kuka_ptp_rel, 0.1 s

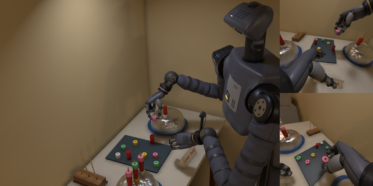R joints -19 29 27 126 56 -75 12, 395 -333 997, 3 41 -91, 100 -7 0, 10, tips 15 28 124, 15 62 125, 7 44 69, -10 41 61, -22 40 55. L joints 22 11 -87 111 -11 -58 100, 271 -198 926, -15 -65 -75, -98 22 0, 96, tips 15 12 123, 21 -106 124, 4 -106 125, -13 -107 122, -28 -104 102. Torso joints 827. Camera 559 1065 1907, -6 -88 -48, -99 11 -7

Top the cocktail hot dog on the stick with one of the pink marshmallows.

R: PTP_REL {A1 -1.28, A2 1.35, A3 4.29, A4 -0.16, A5 3.75, A6 -1.59, A7 -1.12}
R: GRIP(0.0)
